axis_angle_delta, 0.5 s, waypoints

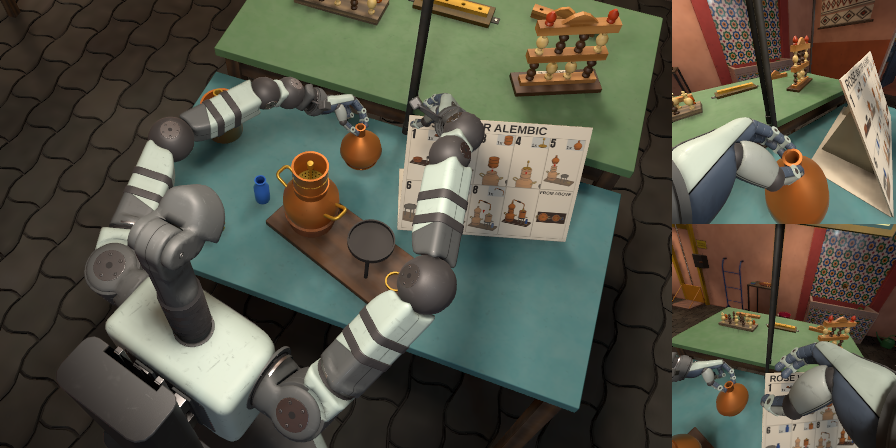R 654 -81 398, -1 64 -77, 100 2 0, 33, tips 12 16 104, 20 62 106, 6 62 105, -8 34 55. L 712 93 187, -1 -70 -72, -100 1 1, 16, tips 13 -23 104, 20 -52 105, 5 -53 105, -9 -36 46. Base. Camera -186 -435 1427, 44 29 -85, 57 -82 1

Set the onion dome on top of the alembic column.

right position: -0.1 0.0 0.0; thumb: 0.0 0.0 0.0; index: 0.0 0.0 0.0; middle: 0.0 0.0 0.0; ring: 0.0 0.0 0.0
left position: -7.3 0.5 16.6; rotation: 0.14 -0.01 -0.99 11.4; gripper: 0.1; thumb: 0.3 -1.8 -0.6; index: -0.1 0.9 -0.3; middle: 0.0 0.9 -0.3; ring: 0.0 0.0 0.0
